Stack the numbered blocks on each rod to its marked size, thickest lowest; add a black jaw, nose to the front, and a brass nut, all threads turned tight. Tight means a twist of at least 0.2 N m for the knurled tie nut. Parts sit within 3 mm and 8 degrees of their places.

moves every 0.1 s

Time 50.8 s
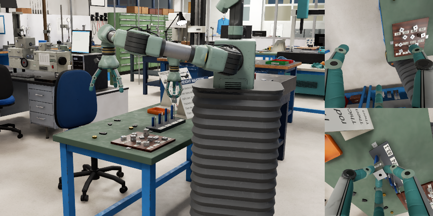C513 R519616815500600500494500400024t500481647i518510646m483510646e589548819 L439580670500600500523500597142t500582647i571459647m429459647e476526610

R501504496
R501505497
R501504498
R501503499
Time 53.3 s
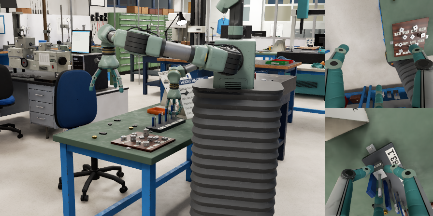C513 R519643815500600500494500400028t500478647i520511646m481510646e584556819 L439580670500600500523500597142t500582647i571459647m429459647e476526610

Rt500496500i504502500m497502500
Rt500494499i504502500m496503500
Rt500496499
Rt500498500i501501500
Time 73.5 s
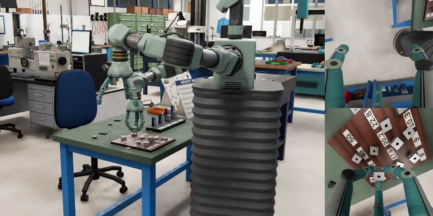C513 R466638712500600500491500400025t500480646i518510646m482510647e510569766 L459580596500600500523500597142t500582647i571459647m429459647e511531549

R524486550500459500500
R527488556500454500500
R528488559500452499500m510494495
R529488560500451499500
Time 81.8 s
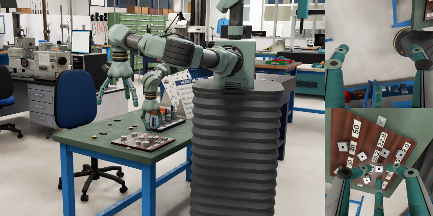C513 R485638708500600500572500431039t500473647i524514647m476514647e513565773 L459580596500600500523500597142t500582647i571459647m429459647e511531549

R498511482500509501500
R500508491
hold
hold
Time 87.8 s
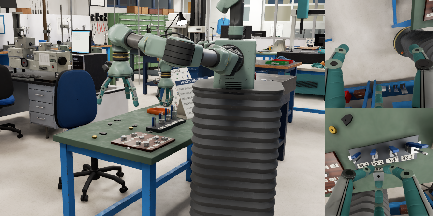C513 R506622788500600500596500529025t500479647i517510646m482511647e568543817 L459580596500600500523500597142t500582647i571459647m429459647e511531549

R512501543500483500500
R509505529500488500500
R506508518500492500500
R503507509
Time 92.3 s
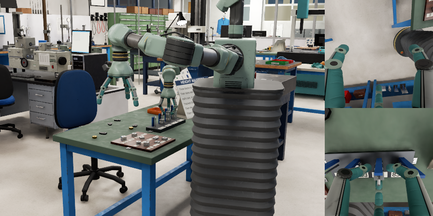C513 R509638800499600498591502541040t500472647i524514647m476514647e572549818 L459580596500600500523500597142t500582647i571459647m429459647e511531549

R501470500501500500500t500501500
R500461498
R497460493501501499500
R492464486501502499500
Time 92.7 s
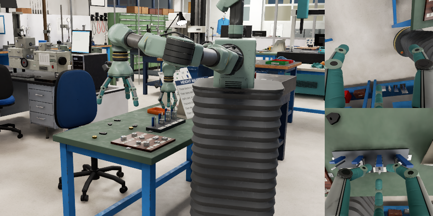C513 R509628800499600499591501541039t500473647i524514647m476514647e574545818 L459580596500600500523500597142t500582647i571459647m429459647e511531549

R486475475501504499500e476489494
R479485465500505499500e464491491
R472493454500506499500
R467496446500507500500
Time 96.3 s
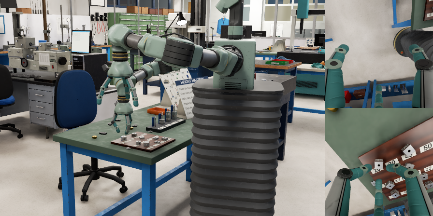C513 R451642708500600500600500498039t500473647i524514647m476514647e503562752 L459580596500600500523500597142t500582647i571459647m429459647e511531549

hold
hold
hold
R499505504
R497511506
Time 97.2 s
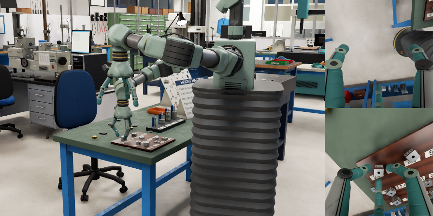C513 R450648710500600500600500497039t500473647i524514647m476514647e504566751 L459580596500600500523500597142t500582647i571459647m429459647e511531549

hold
R502505501
hold
Rt500505500i496497500m504498500
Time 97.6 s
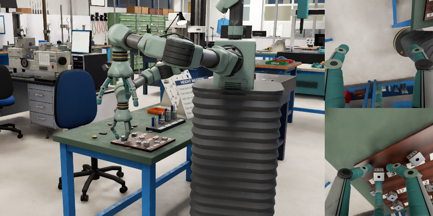C513 R450651710500600500600500497039t500473647i524514647m476514647e504568750 L459580596500600500523500597142t500582647i571459647m429459647e511531549

Rt500506500i495497500
Rt500506500i495497500m504497500
Rt500506500i495497500m505497500
Rt500506500i495497500m505497500
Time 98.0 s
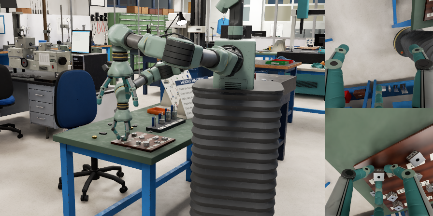C513 R450651710500600500600500497028t500479647i519511647m480512647e504568750 L459580596500600500523500597142t500582647i571459647m429459647e511531549

Rt500501499i495497499m500500499
Rt500504498i495497498m504497498
Rt500508496i491495495m509495495
Rt500507497i493496496m508495497
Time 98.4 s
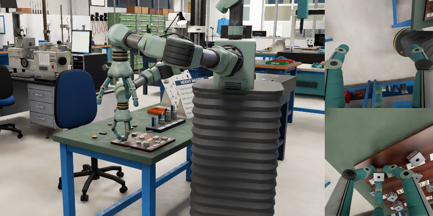C513 R450651711500600500600500497025t500480647i517510647m480511647e504568750 L459580596500600500523500597142t500582647i571459647m429459647e511531549

hold
hold
R502490500
R502482501
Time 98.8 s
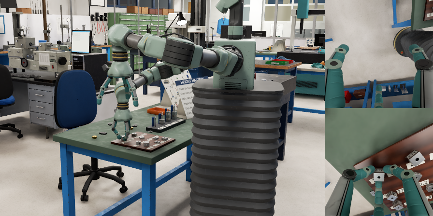C513 R450650710500600500600500497025t500481647i517511647m480511647e504568750 L459580596500600500523500597142t500582647i571459647m429459647e511531549

R505472506500499500500
R509468513500497500500
R517470524500494500500t500507497i493495496m509495496
R524475535500492500500i492494496m510495496
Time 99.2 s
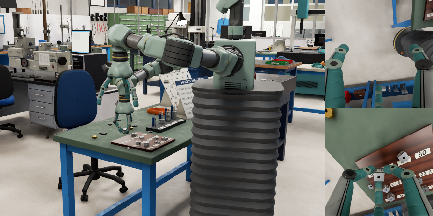C513 R453642715500600500600500501025t500481647i517511647m481511647e504562757 L459580596500600500523500597142t500582647i571459647m429459647e511531549

R531481546500490500500t500508497i491494496
R536484554500488500500m510494496
R539485558500487499500
R540486560500486499500
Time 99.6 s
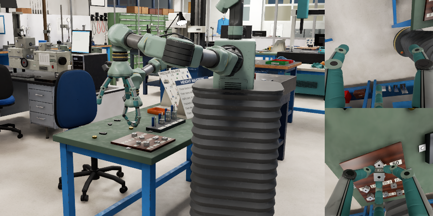C513 R463637731499600500599501514025t500481647i518510647m481511647e512556775 L459580596500600500523500597142t500582647i571459647m429459647e511531549

R540486560500486499500
R541486560500486499500
R541486560500486500500
R540486559500487500500
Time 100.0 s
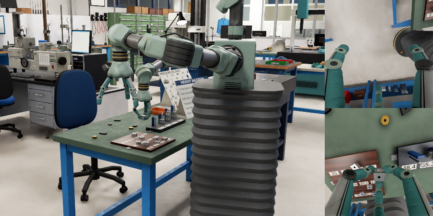C513 R476633751500600500596500529025t500481647i518510647m481511647e525551792 L459580596500600500523500597142t500582647i571459647m429459647e511531549

R537487555500487500500
R534489549500488499500
R529491542500490499500
R524495534500492499500
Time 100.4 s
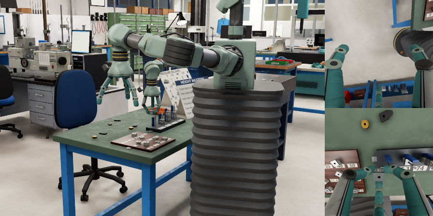C513 R486630766500600500591500541025t500481647i518510647m481511647e539547804 L459580596500600500523500597142t500582647i571459647m429459647e511531549

R517500524
R511505515500497500500
R506505508
hold
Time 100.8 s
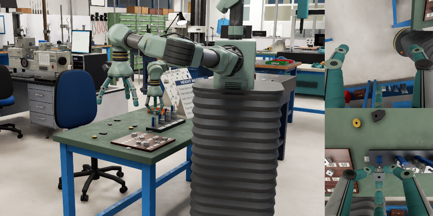C513 R490631771500600500589500545025t500481647i518510647m481511647e545547808 L459580596500600500523500597142t500582647i571459647m429459647e511531549

hold
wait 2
R502502500
R501505500499501501500
R501506500
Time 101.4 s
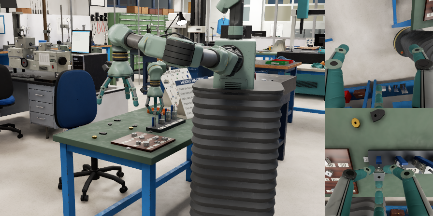C513 R490632771500600500590500545025t500481647i518510647m481511647e545547808 L459580596500600500523500597142t500582647i571459647m429459647e511531549

R501506500
R501505500
R501505500
hold
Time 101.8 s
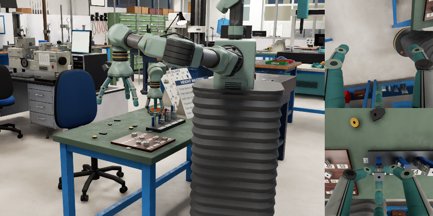C513 R490634771499600499590501544025t500481647i517510647m481511647e545549808 L459580596500600500523500597142t500582647i571459647m429459647e511531549

R501501500
hold
hold
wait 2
R501506500
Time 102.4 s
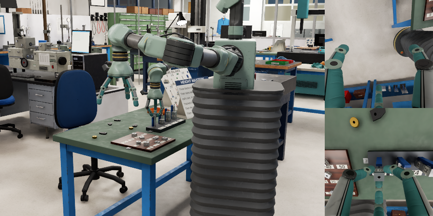C513 R490635771499600499590501544025t500481647i517510647m481511647e545549808 L459580596500600500523500597142t500582647i571459647m429459647e511531549

R501515500
R501524500
R501529500
R501528500
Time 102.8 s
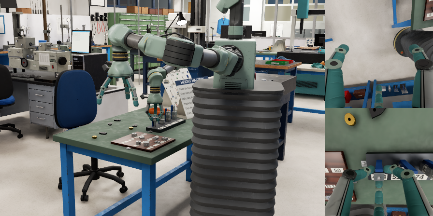C513 R490643771499600499590501544025t500481647i517510647m481511647e544553807 L459580596500600500523500597142t500582647i571459647m429459647e511531549

R501525500i490494495m510493495
R501519500
R501514500t500506498i493496497m507495497
Rt500502499i498499499m503498499
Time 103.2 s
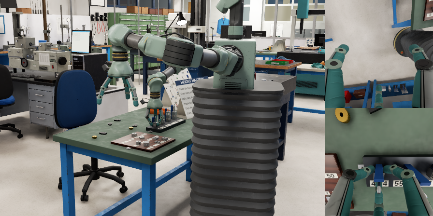C513 R490649771499600499590501544025t500480647i517510647m481511647e543557806 L459580596500600500523500597142t500582647i571459647m429459647e511531549

Rt500499500i501500500m500501500
Rt500498500i502501500m498501500
Rt500497500i503501500m497502500
Rt500496500i504502500m496502500
Rt500494500i505503500m495503500
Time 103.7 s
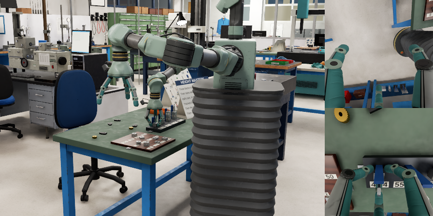C513 R490650771499600499590501544032t500477647i521512647m478513647e543558806 L459580596500600500523500597142t500582647i571459647m429459647e511531549

Rm498501500
R502499500i502501500
hold
R502498500
R501492500
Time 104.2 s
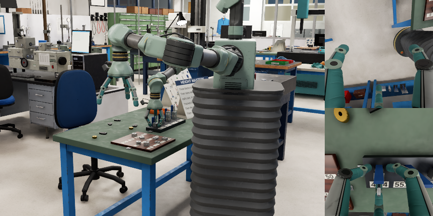C513 R490650771499600499590501544040t500472647i524514647m476514647e543558806 L459580596500600500523500597142t500582647i571459647m429459647e511531549

R501483501
R501471500
R501461500
R501456498501499499500e501473503
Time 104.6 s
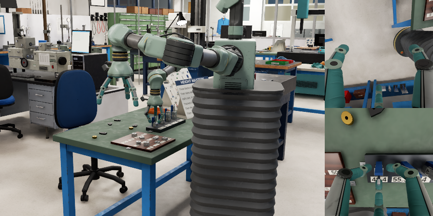C513 R490643771499600499590501544040t500472647i524514647m476514647e544554807 L459580596500600500523500597142t500582647i571459647m429459647e511531549

R500457495e497474500
R500464488501498499500e493479497
R499474479500497500500e487485493
R498487466500496500500e481494488
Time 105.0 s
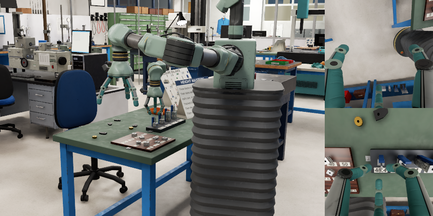C513 R489631768500600500589500546040t500472647i524514647m476514647e543546807 L459580596500600500523500597142t500582647i571459647m429459647e511531549

R497496455500494500500
R496503445500493500500
R495506438500492500500
R495508433500491500500
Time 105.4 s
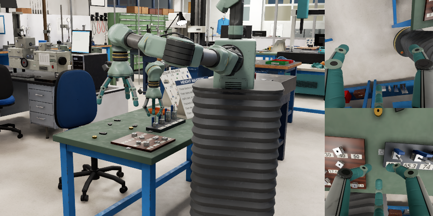C513 R488631752500600500586500552040t500472647i524514647m476514647e534547800 L459580596500600500523500597142t500582647i571459647m429459647e511531549

R495508431500491500500
R495508431500491500500
R495508431500491500500
R495508432500491500500
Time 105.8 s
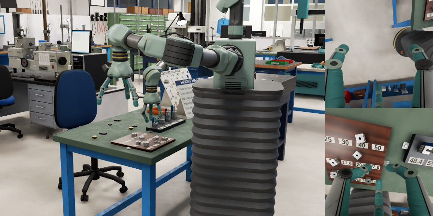C513 R485634730500600500580500560040t500472647i524514647m476514647e520551787 L459580596500600500523500597142t500582647i571459647m429459647e511531549

R495508432499491500500
R496508432499491500500
R496508433499492500500
R496507438500492501500
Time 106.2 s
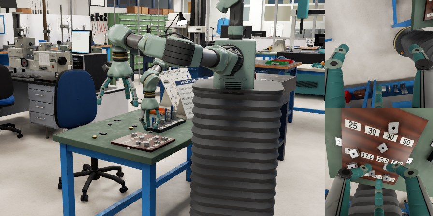C513 R483637708501600500574499568040t500472647i524514647m476514647e509554770 L459580596500600500523500597142t500582647i571459647m429459647e511531549

R496506445500493501500
R498507454500494501500
R499508463499495500500
R499510475
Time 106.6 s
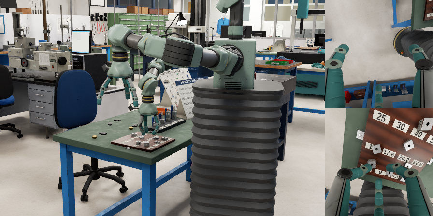C513 R482639692500600501569499573040t500472647i524514647m476514647e503557755 L459580596500600500523500597142t500582647i571459647m429459647e511531549

R500510485499498500500
R501508493
hold
hold
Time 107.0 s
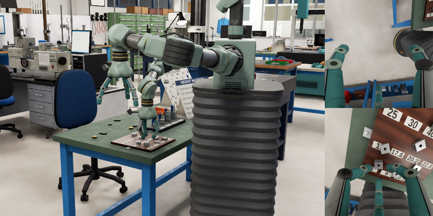C513 R482643688501600500567500574040t500472647i524514647m476514647e503560751 L459580596500600500523500597142t500582647i571459647m429459647e511531549

R501499500
hold
hold
R497504501
R494510502
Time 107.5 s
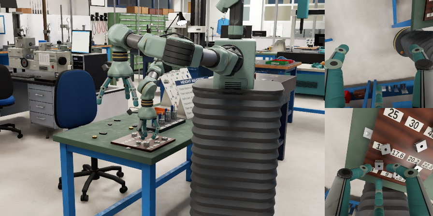C513 R481643688500600500567500574040t500472647i524514647m476514647e502560751 L459580596500600500523500597142t500582647i571459647m429459647e511531549

R494517502
R496520502
R499519501
R500516501
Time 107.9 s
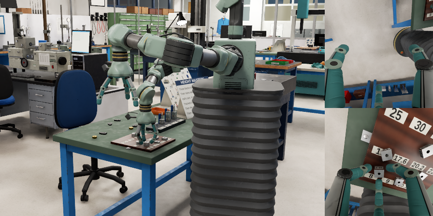C513 R479650688501600500567500574040t500472647i524514647m476514647e503564750 L459580596500600500523500597142t500582647i571459647m429459647e511531549

R501511501
hold
hold
Rt500505500i496497500m504497500
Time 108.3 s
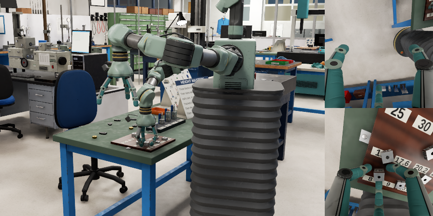C513 R479652688500600500567500574040t500472647i524514647m476514647e503566749 L459580596500600500523500597142t500582647i571459647m429459647e511531549

Rt500506500i495497500m505497500
Rt500506500i495497500m505497500
Rt500506500i495497500m505497500
Rt500506500i495497500m506497500
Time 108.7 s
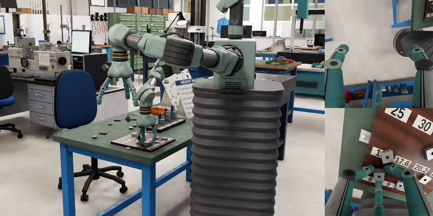C513 R479652688500600500567500574027t500479647i519511647m480511648e503566749 L459580596500600500523500597142t500582647i571459647m429459647e511531549

Rt500502499i498499499m502499499
Rt500505498i494497497m506496497
Rt500508495i490494494m511494494
Rt500508496
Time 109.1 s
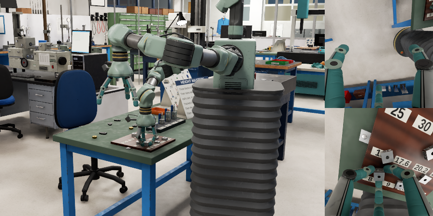C513 R479652688500600500567500574025t500480647i518510647m481511647e503566749 L459580596500600500523500597142t500582647i571459647m429459647e511531549

hold
Ri491495496
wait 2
R502490501
R502482502
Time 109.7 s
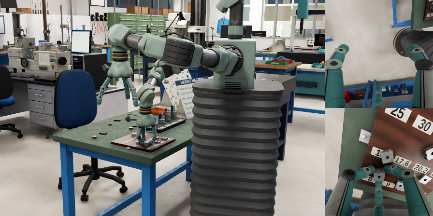C513 R479652688500600500567500574025t500481646i518510646m482510647e503566749 L459580596500600500523500597142t500582647i571459647m429459647e511531549

R503472507500501500500
R506468515
R510471528500503500500
R513476541500503500500
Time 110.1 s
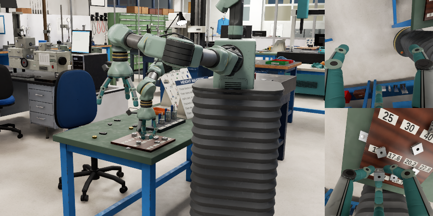C513 R480644691500600500568500573025t500481646i518511646m482510647e503560755 L459580596500600500523500597142t500582647i571459647m429459647e511531549

R517482553500504500500
R520485562500505500500
R522486567500506500500
R522486569500506500500
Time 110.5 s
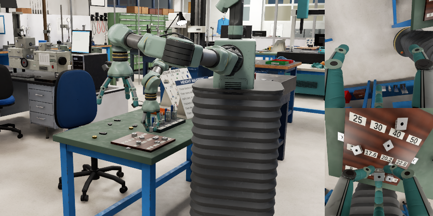C513 R486638710500600500572500569025t500481646i518511646m482510647e510555772 L459580596500600500523500597142t500582647i571459647m429459647e511531549

R523487570500506500500
R523487570500506500500
R523487570501505499500
R523487569501505499500
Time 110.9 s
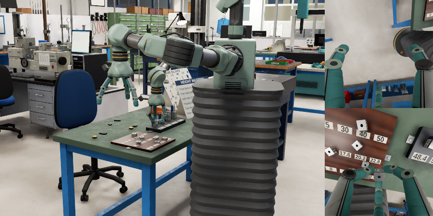C513 R493634732500600500576501564025t500481646i518511646m482510647e524550791 L459580596500600500523500597142t500582647i571459647m429459647e511531549

R522487569500505500500
R523487569500506500500
R523487570500506500500i491494496m510496496
R523487570500506500500
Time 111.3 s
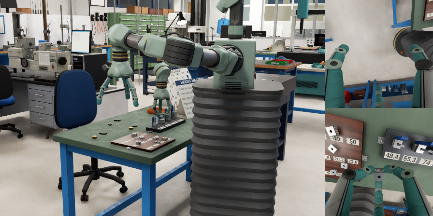C513 R500630755500600500580500560025t500481646i518510646m482511647e542546806 L459580596500600500523500597142t500582647i571459647m429459647e511531549

R523487570500506500500
R523487569500506500500e557488524
R522487569501506500500e555490520
R522487569501506499500
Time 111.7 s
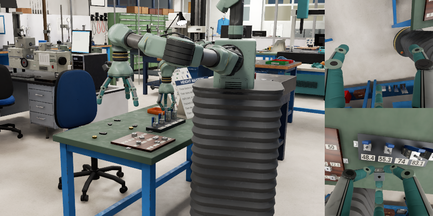C513 R507627777499600499584501554025t500481646i518510647m482511647e561543815 L459580596500600500523500597142t500582647i571459647m429459647e511531549

R522487569501505499500
R522487568500505499500
R521488563500505500500
R519489557500505500500
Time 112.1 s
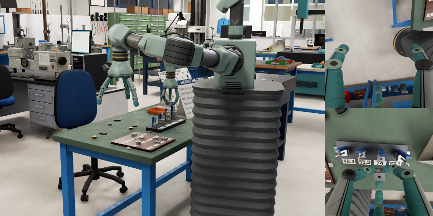C513 R513623799500600499587500549025t500481646i518510647m482511647e578542819 L459580596500600500523500597142t500582647i571459647m429459647e511531549

R517492549500504500500
R513495540501503500500
R510500528501503500500
R506504517
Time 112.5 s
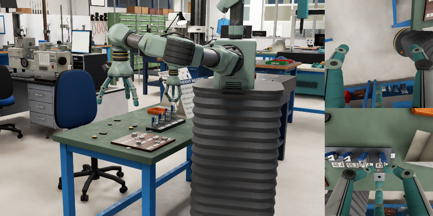C513 R518622813500600500589500546025t500481646i518510647m482511647e586543819 L459580596500600500523500597142t500582647i571459647m429459647e511531549

R504505509
hold
Rm509494496
hold
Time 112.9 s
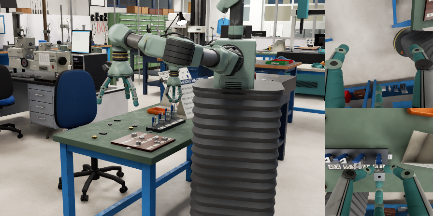C513 R518623815500600500589500545025t500481646i518510647m482511647e586543819 L459580596500600500523500597142t500582647i571459647m429459647e511531549

hold
hold
hold
R500498498
hold
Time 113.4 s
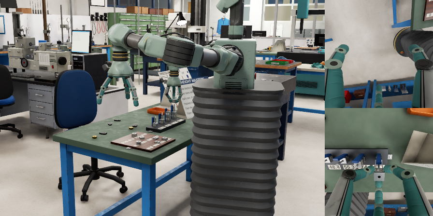C513 R519623815500600500589500545025t500481646i518510647m482510647e586543819 L459580596500600500523500597142t500582647i571459647m429459647e511531549

hold
hold
R501499499
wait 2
R502501499500499500500
R502504498500498500500
